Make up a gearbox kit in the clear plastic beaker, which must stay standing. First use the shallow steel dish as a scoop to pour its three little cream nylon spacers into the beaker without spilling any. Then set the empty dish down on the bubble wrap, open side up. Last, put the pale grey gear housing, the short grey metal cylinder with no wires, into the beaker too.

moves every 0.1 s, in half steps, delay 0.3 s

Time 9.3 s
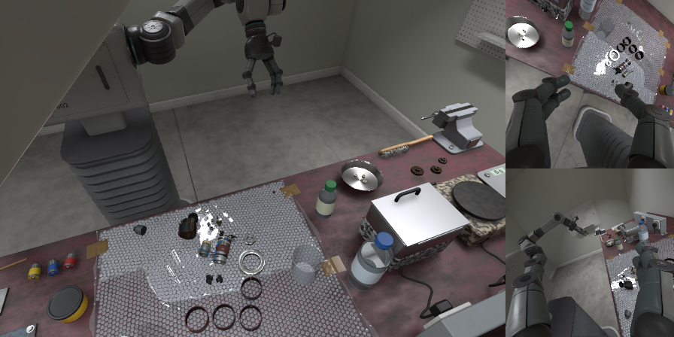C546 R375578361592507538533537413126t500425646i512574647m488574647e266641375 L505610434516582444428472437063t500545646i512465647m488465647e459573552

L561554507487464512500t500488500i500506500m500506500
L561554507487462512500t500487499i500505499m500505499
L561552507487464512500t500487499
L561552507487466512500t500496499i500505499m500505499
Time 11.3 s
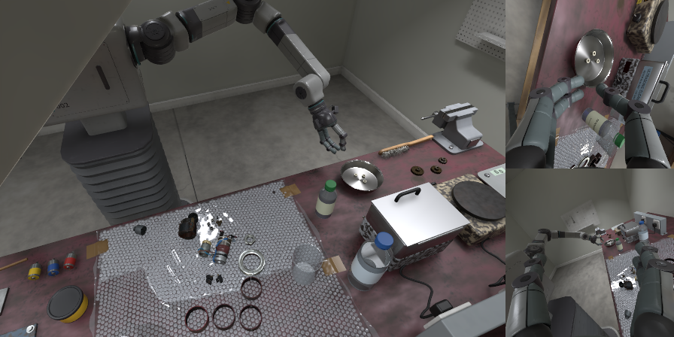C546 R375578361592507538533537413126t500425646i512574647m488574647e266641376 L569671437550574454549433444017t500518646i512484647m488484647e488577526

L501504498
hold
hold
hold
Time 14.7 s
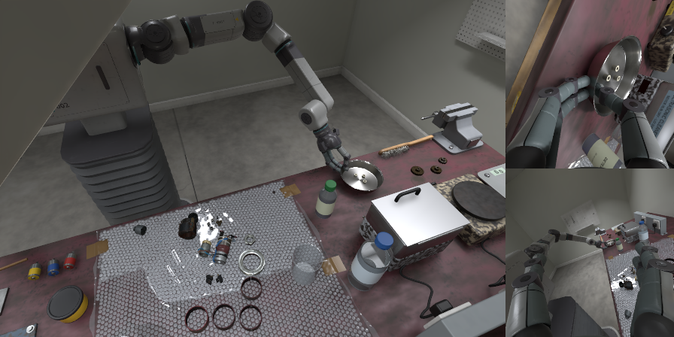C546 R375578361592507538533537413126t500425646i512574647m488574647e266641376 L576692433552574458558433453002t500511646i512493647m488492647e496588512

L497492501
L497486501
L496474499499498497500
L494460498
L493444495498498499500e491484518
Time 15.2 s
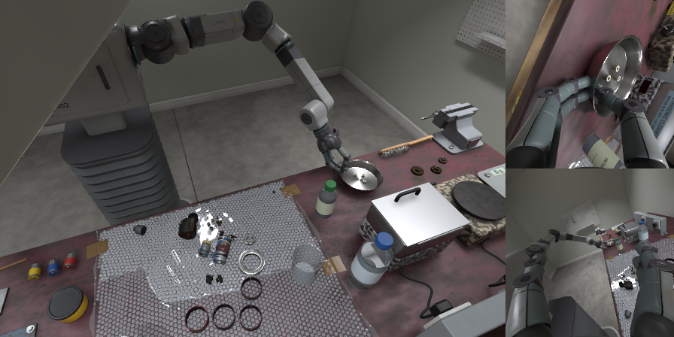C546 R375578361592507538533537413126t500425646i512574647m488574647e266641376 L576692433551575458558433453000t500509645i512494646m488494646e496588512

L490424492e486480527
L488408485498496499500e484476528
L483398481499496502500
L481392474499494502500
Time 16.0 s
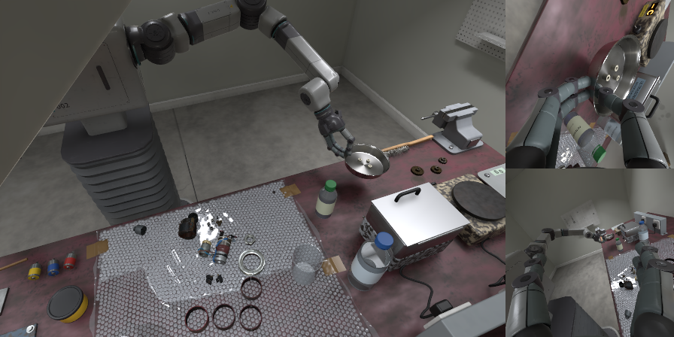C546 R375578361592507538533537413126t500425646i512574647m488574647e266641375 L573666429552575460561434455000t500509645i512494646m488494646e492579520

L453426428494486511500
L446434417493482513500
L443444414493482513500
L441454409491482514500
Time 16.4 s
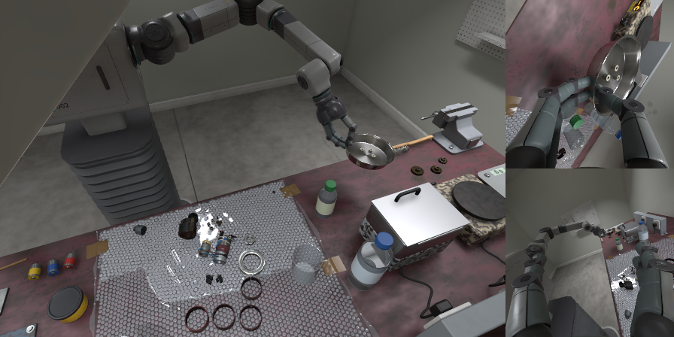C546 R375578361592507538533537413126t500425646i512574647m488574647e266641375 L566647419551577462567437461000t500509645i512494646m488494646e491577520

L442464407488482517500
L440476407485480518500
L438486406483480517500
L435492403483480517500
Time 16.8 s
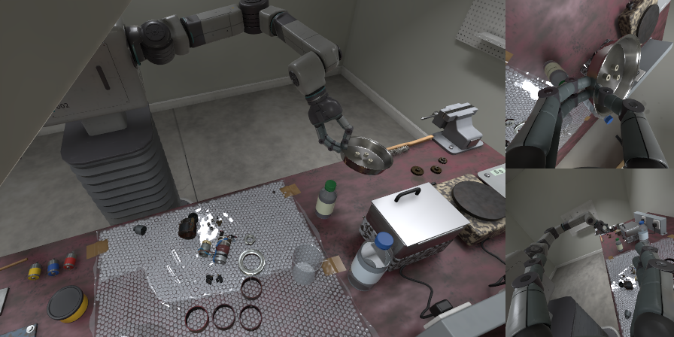C546 R375578361592507538533537413126t500425646i512574647m488574647e266641375 L555636401547581465578443473000t500509645i512494646m488494646e496583511

L438496406483482517500
L438496406481482517500e508536416
L435496403481480519500e504532417
L437496403481480519500e500526411
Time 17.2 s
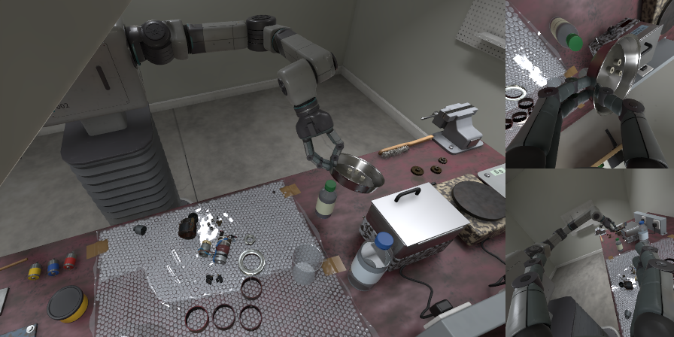C546 R375578361592507538533537413126t500425646i512574647m488574647e266641375 L542634381541583462588453491000t500509645i512494646m488494646e501593495

L436498405483482519500
L438498406483482519500
L438498406481480519500
L443502416479482518500
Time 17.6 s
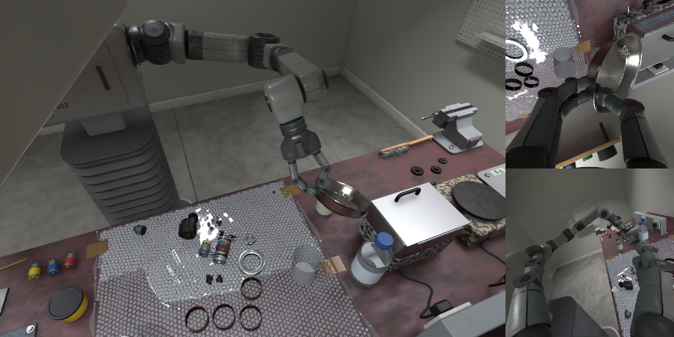C546 R375578361592507538533537413126t500425646i512574647m488574647e266641376 L529635360534584457594467509000t500509645i512494646m488494646e502600478

L448502424476484519500
L455508435476488519500
L462512446472490518500
L470514460472490518500
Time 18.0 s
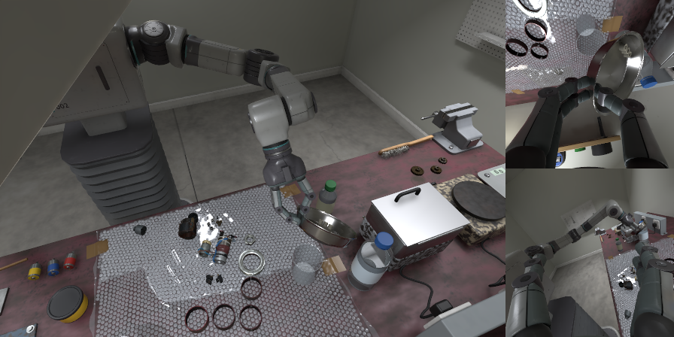C546 R375578361592507538533537413126t500425646i512574647m488574647e266641376 L517636340528583451595483526000t500509645i512494646m488495646e499605461

L475512468476492515500
L483508477481496510500t500475485m500515492
L488504487487498508500
L491502495
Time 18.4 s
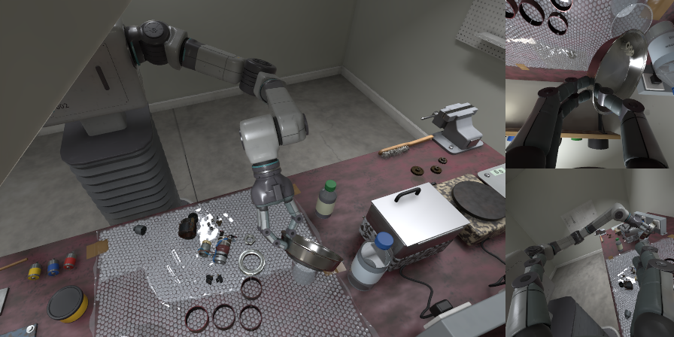C546 R375578361592507538533537413126t500425646i512574647m488574647e266641376 L509639327521576439593503535000t500509645i512494646m488495645e497611456

L494498500496500501500
hold
hold
L501492504497500501500
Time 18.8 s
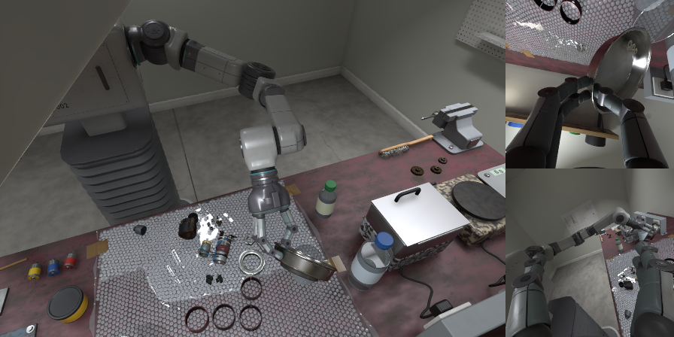C546 R375578361592507538533537413126t500425646i512574647m488574647e266641376 L506641323517571432592513537000t500509645i512494646m488496645e496613456

L502492505492500504500
L508492507484500509500
L511492510478500514500
L514492515472500518500
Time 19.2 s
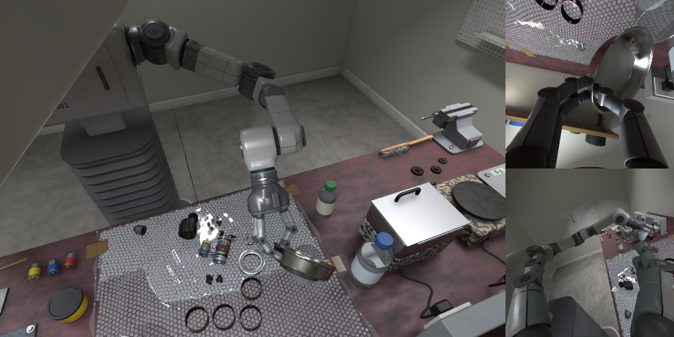C546 R375578361592507538533537413126t500425646i512574647m488574647e266641376 L506641323517571431592514537000t500509645i512494646m488496645e496614457

L514490515468500518500
L516490516468500518500
L513490517468502518500
L511490517469502517500
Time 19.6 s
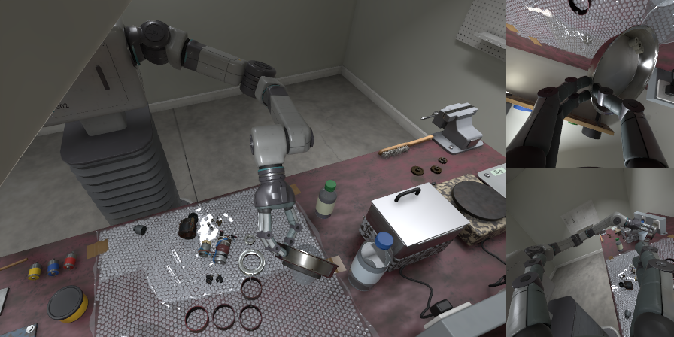C546 R375578361592507538533537413126t500425646i512574647m488574647e266641376 L508641324511564424590526535000t500509645i512493646m488496645e497616464

L511492517471500517500
L511490517471500517500
L510492519471500517500
L510492519469500517500t500477486i500520490m500514493
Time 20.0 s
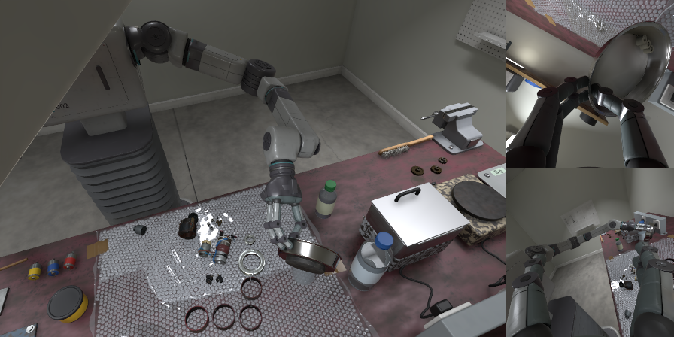C546 R375578361592507538533537413126t500425646i512574647m488574647e266641376 L512639327502544410584548525000t500508644i512493646m488496645e497620473

L509492518469500517500
L510494519471498517500
L510492519471498517500
L509494518471500517500
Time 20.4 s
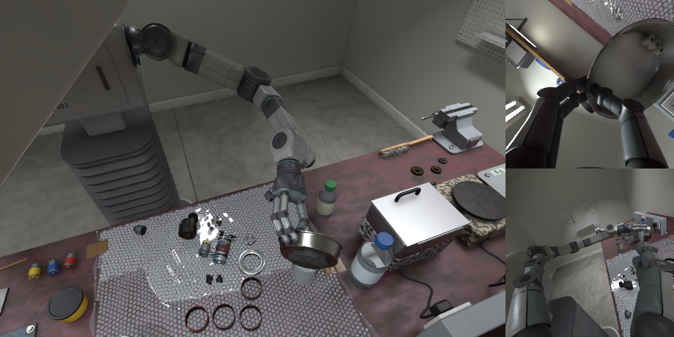C546 R375578361592507538533537413126t500425646i512574647m488574647e266641376 L515637330497524403577563513000t500508644i512492646m488496645e492631478

L507494517471500517500
L507492517471500517500
L506492519471500517500t500479488i500521489m500515492
L506492519472500513500
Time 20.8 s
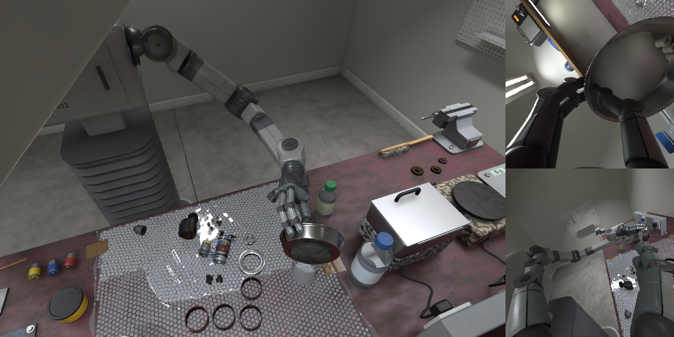C546 R375578361592507538533537413126t500425646i512574647m488574647e266641376 L517637334496503400567574500000t500507644i512492646m488495646e480648477

L505492517476500513500
L502490511482500509500
L499490508490500505500
L499492504495500502500
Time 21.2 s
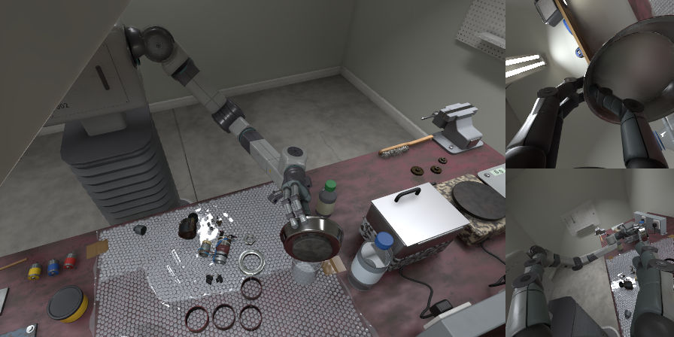C546 R375578361592507538533537413126t500425646i512574647m488574647e266641375 L520636338497483402557580484000t500507643i512492646m488495646e468659472

hold
L497494501
hold
hold
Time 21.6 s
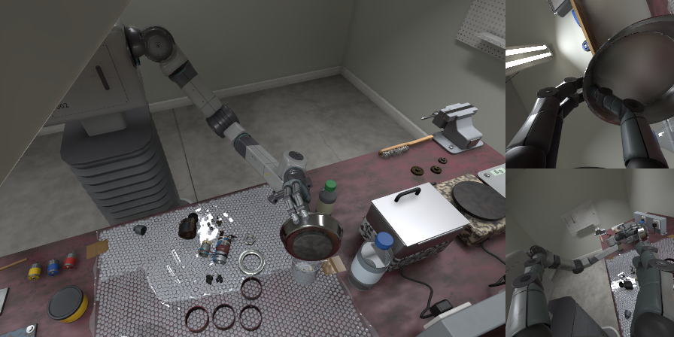C546 R375578361592507538533537413126t500425646i512574647m488574647e266641376 L520635339498474403553582477000t500507643i512492646m488495646e464662469

L497492503501500498500
L496490505506500496500m500516491
L495484507512502489500
L495480509518504485500
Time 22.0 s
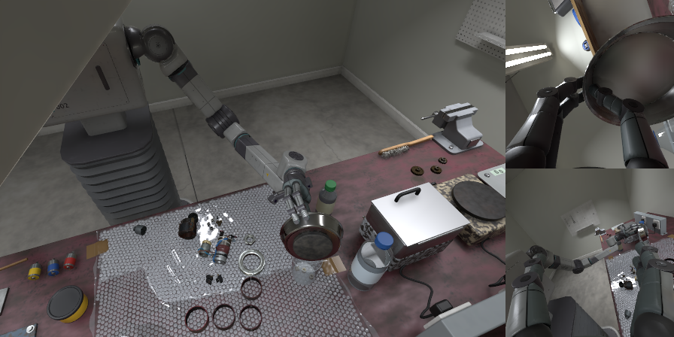C546 R375578361592507538533537413126t500425646i512574647m488574647e266641376 L520635339498474403553582477000t500507643i512492646m488495646e463662469

L495474509523504483500
L494472511528504480500
L493468513529506478500
L492470512531506477500
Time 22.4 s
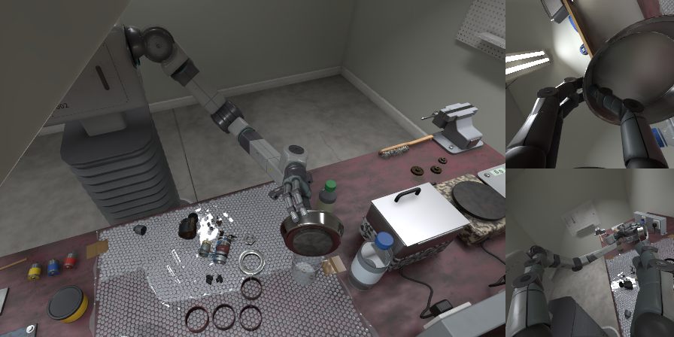C546 R375578361592507538533537413126t500425646i512574647m488574647e266641376 L520633340496483402558580483000t500507643i512492646m488495646e469658474

L491476514530506476500t500480489i500522488
L489478519528508476500
L485484524526512473500
L483490530525512473500
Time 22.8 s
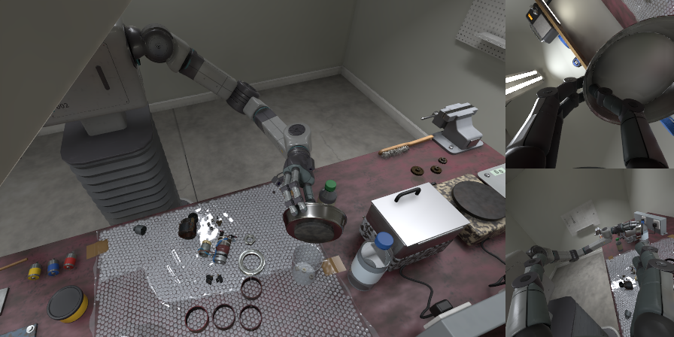C546 R375578361592507538533537413126t500425646i512574647m488574647e266641376 L519629342491505401569572497000t500507643i512492646m488495646e485642484

L480496533525512473500
L478500537523514472500
L478500537523514472500
L478500537523514472500
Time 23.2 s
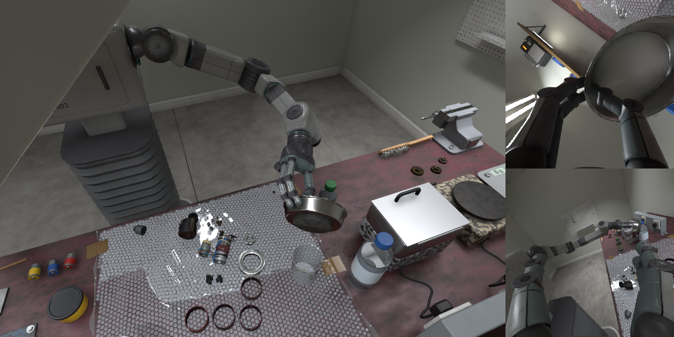C546 R375578361592507538533537413126t500425646i512574647m488574647e266641376 L517627346488523404580560504000t500507644i512492646m488495646e495625491

L477500536523516470500
L477500536521516469500
L478502537521514471500
L477500536523514472500
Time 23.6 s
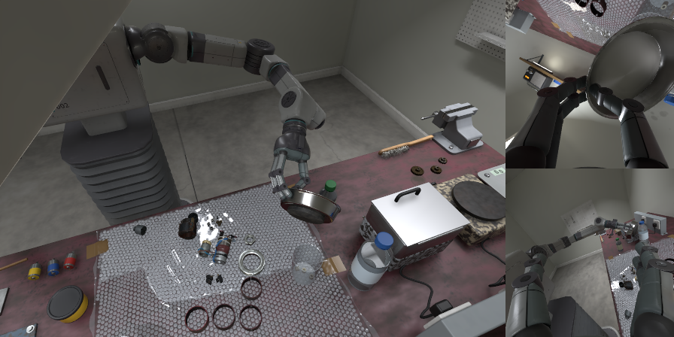C546 R375578361592507538533537413126t500425646i512574647m488574647e266641376 L513628354485544411591540505000t500508644i512492646m488496645e499610497

L476500538523514472500
L478498539521514471500
L477500541523514472500e494432506
L476502538523514470500e494450500
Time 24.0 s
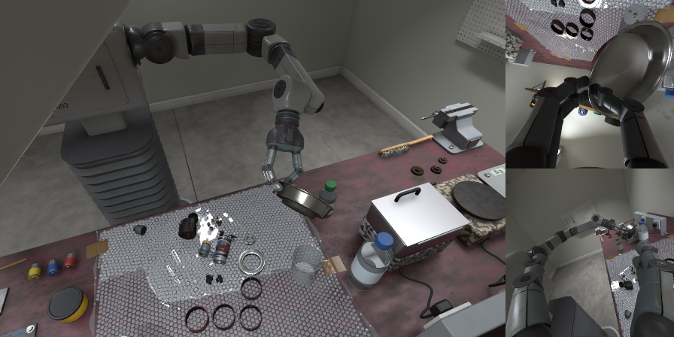C546 R375578361592507538533537413126t500425646i512574647m488574647e266641376 L509630361487561422598520499000t500508644i512493646m488496645e500595500

L476506538521514469500e491446495
L476510538521516469500t500478487m500514493e489440496
L476522538519516471500e488446498
L475532540515516469500
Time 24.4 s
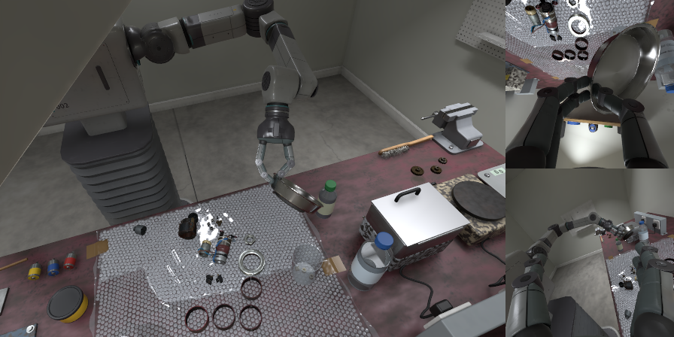C546 R375578361592507538533537413126t500425646i512574647m488574647e266641376 L505632369494574434600500491000t500509645i512493646m488496645e499578501

L473544539511516468500
L473554539509516467500
L473564541508516465500
L475566542508518465500
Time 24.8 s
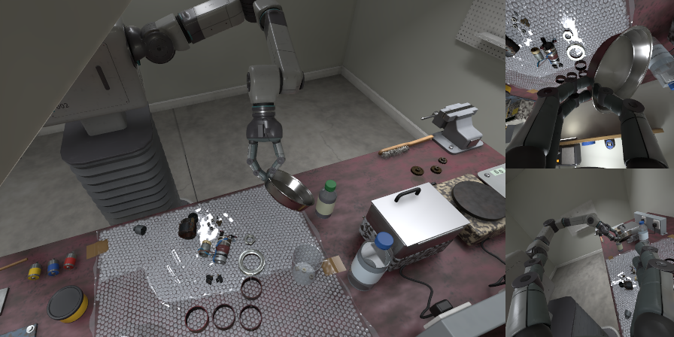C546 R375578361592507538533537413126t500425646i512574647m488574647e266641375 L501637376504583444596481478000t500509645i512493645m488496645e496567501

L473566539508518467500
L473566539508516467500
L475568542508518465500
L477564541508518465500
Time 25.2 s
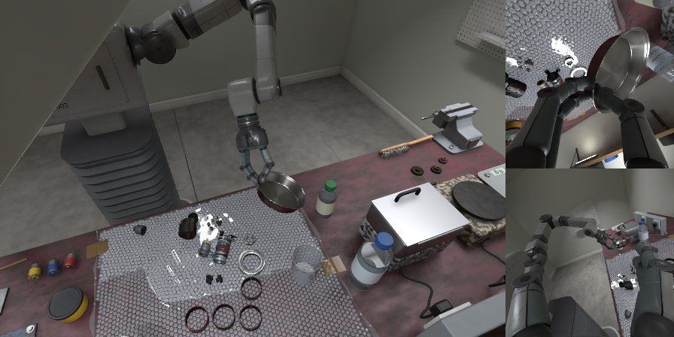C546 R375578361592507538533537413126t500425646i512574647m488574647e266641375 L496651385518584448585460465000t500509645i512494645m488496645e493557498

L478566539507516468500e525568496
L480564531506512472500e525580500
L486562523504510478500e521590505
L490562518502506484500t500476486i500519490m500514493
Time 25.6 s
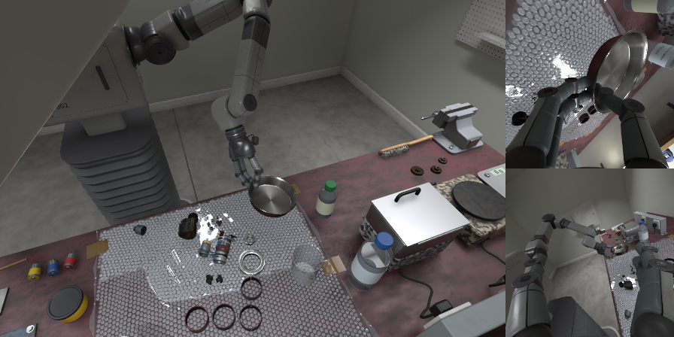C546 R375578361592507538533537413126t500425646i512574647m488574647e266641375 L492664392529582450571447454000t500510645i512494645m488496645e496561494

L492556510
L496546505499502496500
L499534504
L497524503
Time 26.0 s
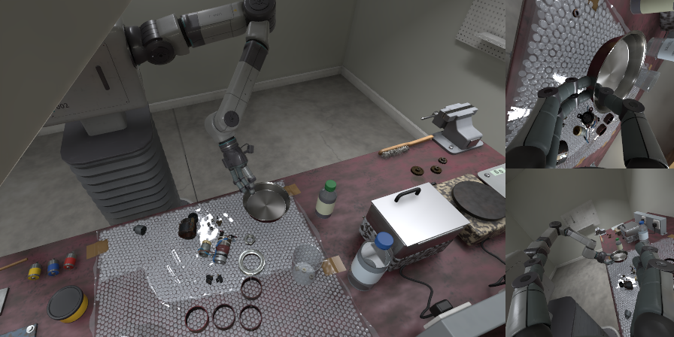C546 R375578361592507538533537413126t500425646i512574647m488574647e266641375 L489681398539577450555437446000t500510645i512494645m488495645e500579495

L496512501
L497504501
hold
hold
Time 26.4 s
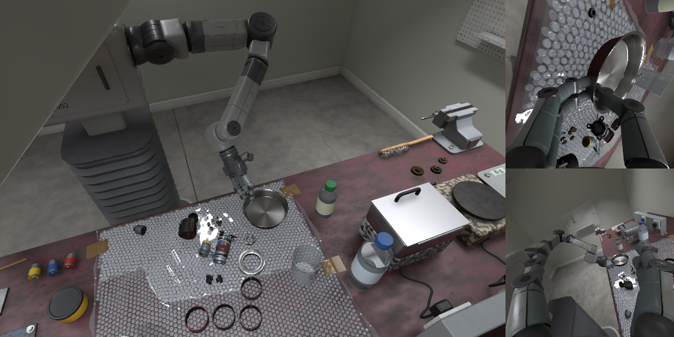C546 R375578361592507538533537413126t500425646i512574647m488574647e266641375 L489689399540577450554436445000t500510645i512494645m488495645e500595501

L497496501
hold
hold
L497496501t500481490i500514493m500511495
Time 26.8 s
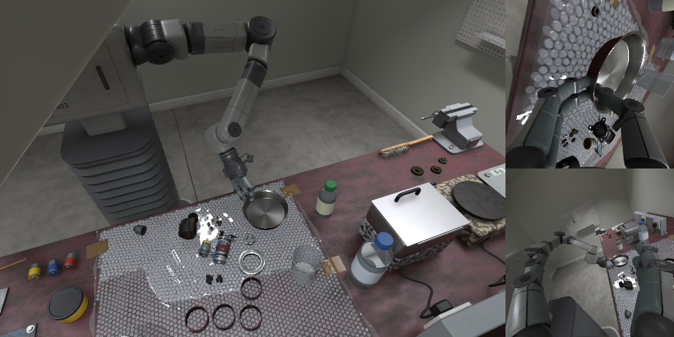C546 R375578361592507538533537413126t500425646i512574647m488574647e266641375 L489691399540577450554436445000t500510645i512494645m488495645e499597502

Lt500493497i500505498m500504499
Lt500501500i500499500m500499500
Lt500501500i500499500
L499496502500500500500t500501500i500498500m500498500
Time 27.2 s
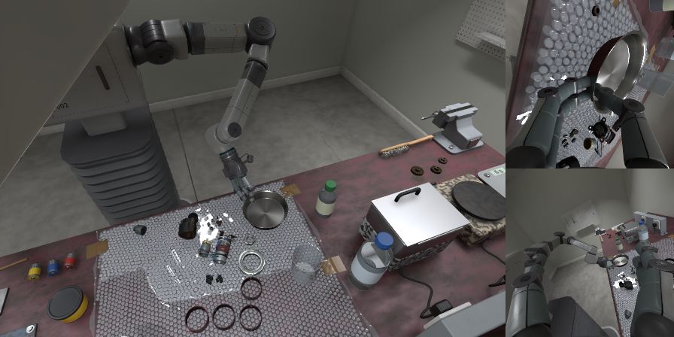C546 R375578361592507538533537413126t500425646i512574647m488574647e266641375 L489691398540577450554436445000t500510645i512494645m488495645e499598502

Lt500502500i500498500m500498500
Lt500505499i500494500m500492500
Lt500506499i500493500m500491500
Lt500504500i500494501m500493501
hold
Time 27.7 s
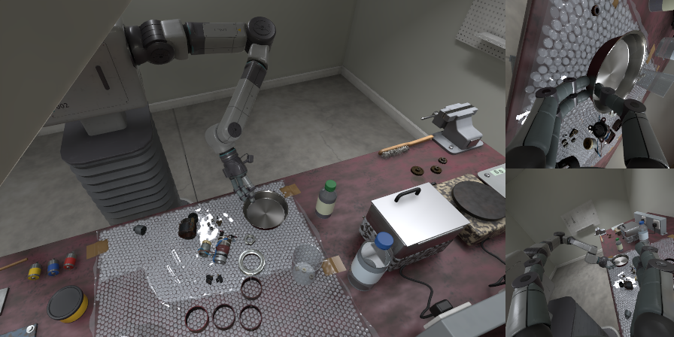C546 R375578361592507538533537413126t500425646i512574647m488574647e266641375 L489691398540577450554436445004t500513646i512491646m488493646e499598502

hold
L497496503i500499500
L497494503m500499500
L496486505
L494476506
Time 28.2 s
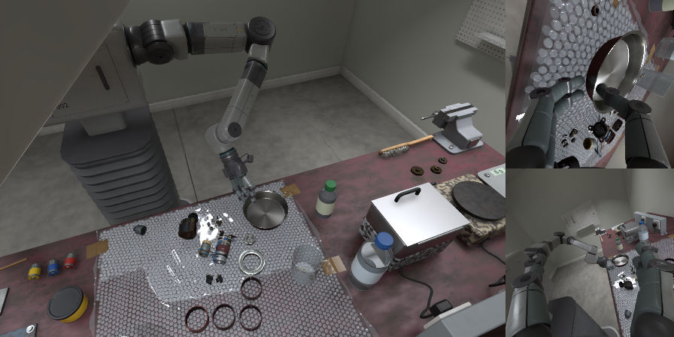C546 R375578361592507538533537413126t500425646i512574647m488574647e266641375 L489691398540577450554436445017t500518645i512485646m488484646e499598502

L488466509
L482458509e505426468
L472450501503502499500e502444475
L460448492504504499500t500503500i500497500m500497500
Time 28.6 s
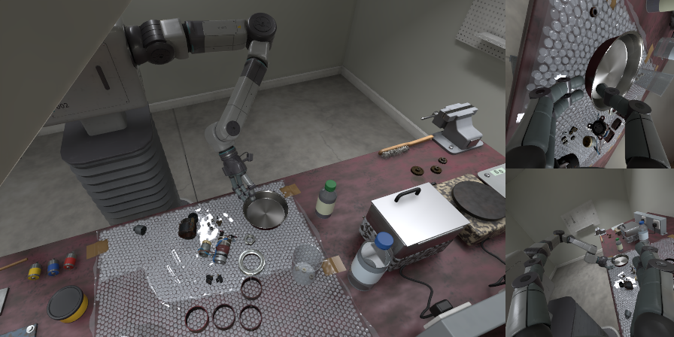C546 R375578361592507538533537413126t500425646i512574647m488574647e266641375 L489689399540577450554436445017t500518646i512484646m488484646e500593500

L459458485503506499500t500508500i500491500m500491500
L464468483503504499500t500513500i500486500m500486500
L467474484503504499500t500514500i500485500m500485500e478660562
L469474487503504499500m500490500
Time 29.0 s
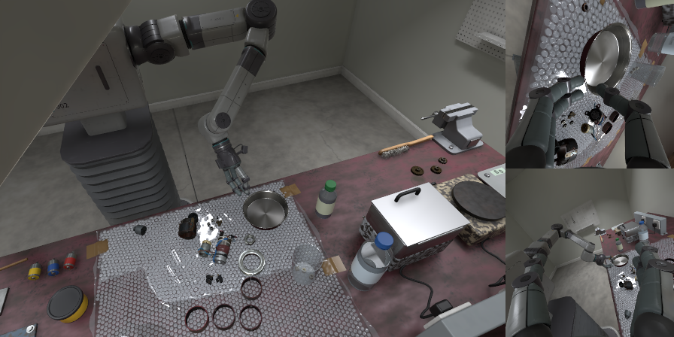C546 R375578361592507538533537413126t500425646i512574647m488574647e266641376 L484681399540577450553436444018t500518646i512484646m488483646e501582495

L454470473503506497500
L437470461505508498500
L424468456508512496500
L415470457510516495500
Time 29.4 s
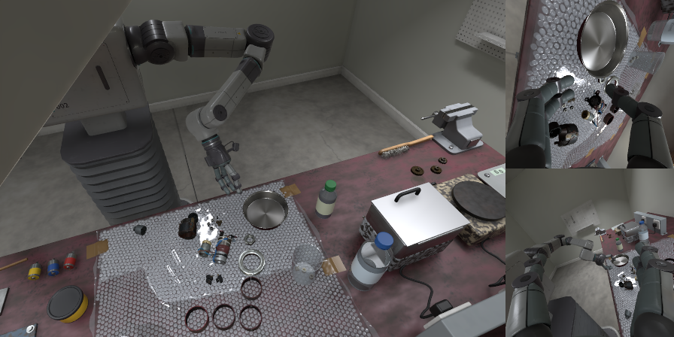C546 R375578362592507538533537413126t500425646i512574647m488574647e266641375 L476674395538578451550438440048t500533646i512468646m488468647e498606504

L405476462513520494500
L401482469515522495500e476556394
L398490477517526493500e489520388
L396498482520528492500e493500383
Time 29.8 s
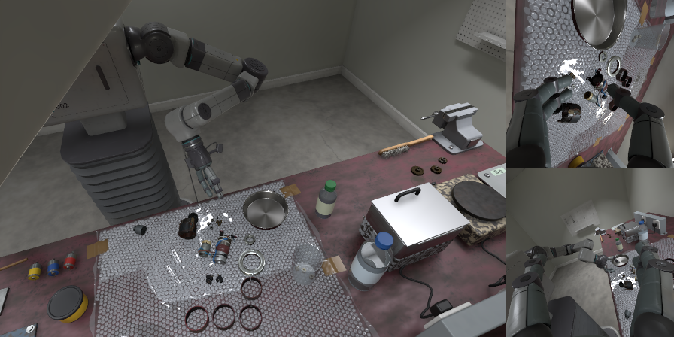C546 R375578361592507538533537413126t500425646i512574647m488574647e266641375 L463669388537580452545440434052t500535646i512466646m488466646e491633493

L395502484522530493500e489492382
L393504485522530493500e481484379
L392504487522530493500e473478378
L392504487522532493500e467470378
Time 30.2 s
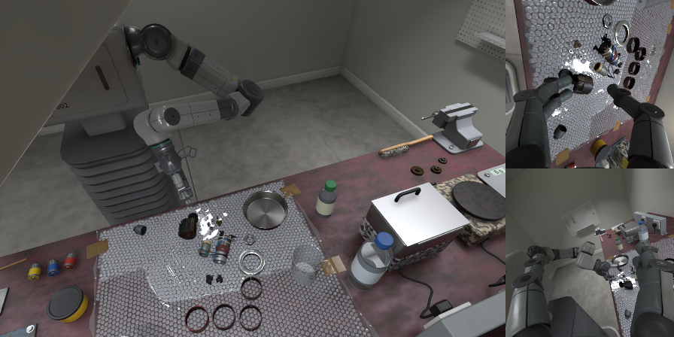C546 R375578361592507538533537413126t500425646i512574647m488574647e266641375 L443666381533583456530446421052t500535646i512466646m488466646e487640470

L398508487521530495500e462466387
L407512488521530495500e458464398
L423520490521530495500e460462416
L444530491521528495500e470462436
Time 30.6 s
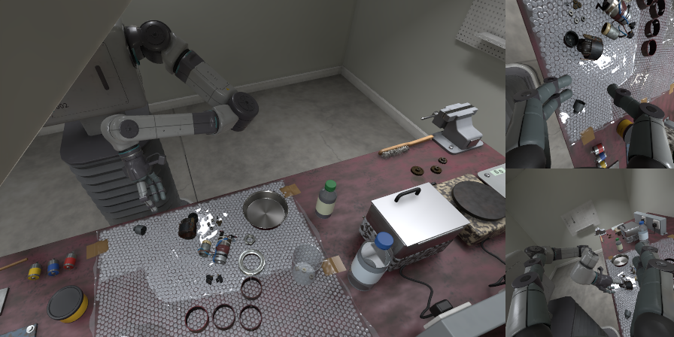C546 R375578361592507538533537413126t500425646i512574647m488574647e266641376 L417668378528589463505460408052t500535646i512466646m488466646e481635445

L465538492518524496500e480464455
L481540493514520496500e488474473
L496536494510514497500
L501526498507510498500
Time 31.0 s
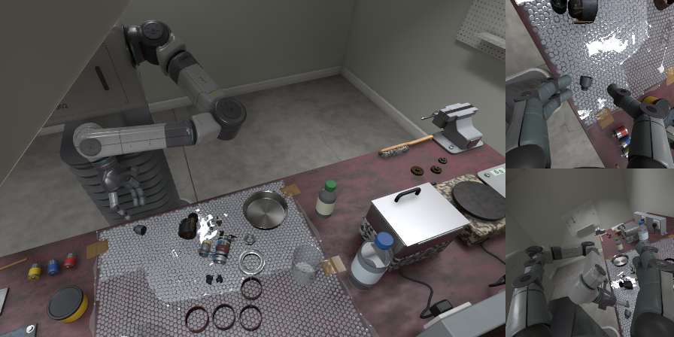C546 R374578361592507538533537413126t500425646i512574647m488574647e266641375 L400673376526592471483475405052t500535646i512466646m488466646e473627426

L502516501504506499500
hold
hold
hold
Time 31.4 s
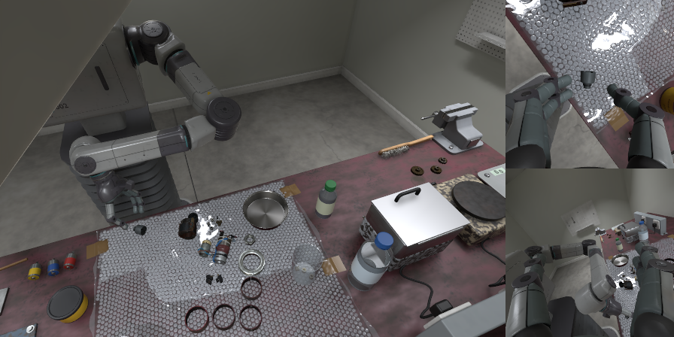C546 R374578361592507538533537413126t500425646i512574647m488574647e266641375 L398681374526594476472484405052t500535646i512466646m488466646e470625422

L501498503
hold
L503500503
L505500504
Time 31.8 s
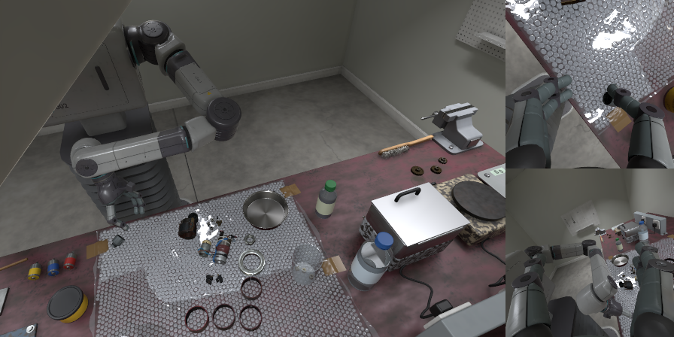C546 R374578361592507538533537413126t500425646i512574647m488574647e266641375 L398681374526594477471485406052t500535646i512466646m488466646e470625422

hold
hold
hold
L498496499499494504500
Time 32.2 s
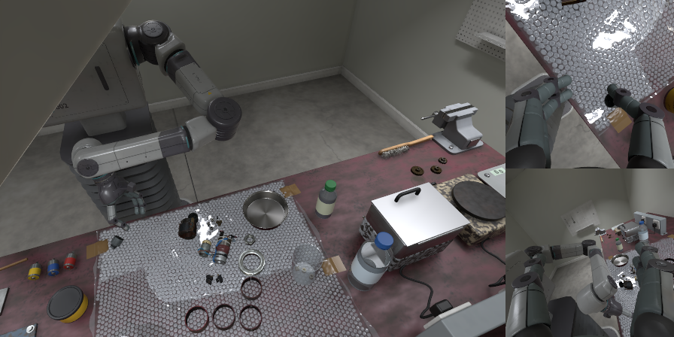C546 R374578361592507538533537413126t500425646i512574647m488574647e266641375 L399682374526594477471484406052t500535646i512466646m488466646e471625423

L495494496497486508500
L489494494496472511500
L486492491495462515500
L483490488493456519500
L484490486493452521500
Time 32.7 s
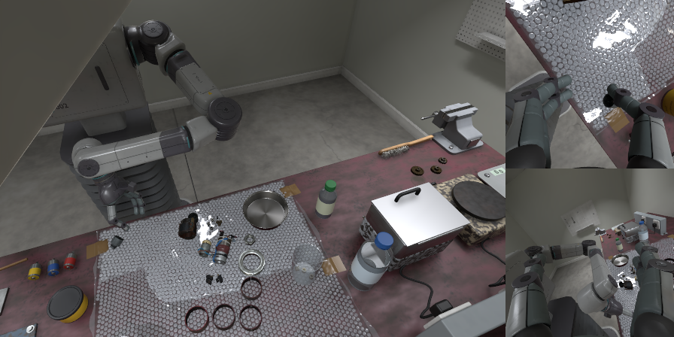C546 R375578361592507538533537413126t500425646i512574647m488574647e266641375 L398681374524594477476483404052t500535646i512466646m488466646e471626423

L483492488492450523500
L483494488491452520500
L481496487491450520500
L482498485493452521500
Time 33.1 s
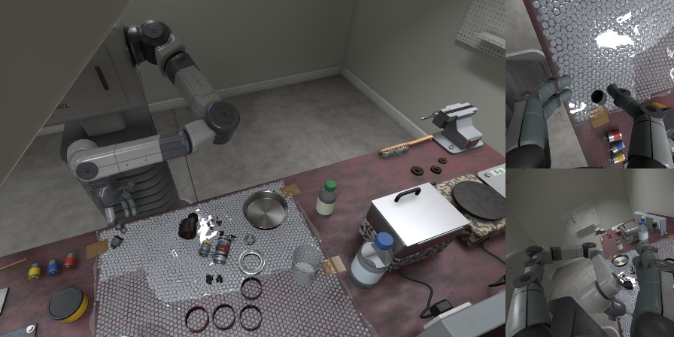C546 R374578361592507538533537413126t500425646i512574647m488574647e266641375 L395680371519596480509478403052t500535646i512466646m488466646e468630423

L484500486492452523500
L483502488493452521500
L482502490493452521500
L484502490493458519500
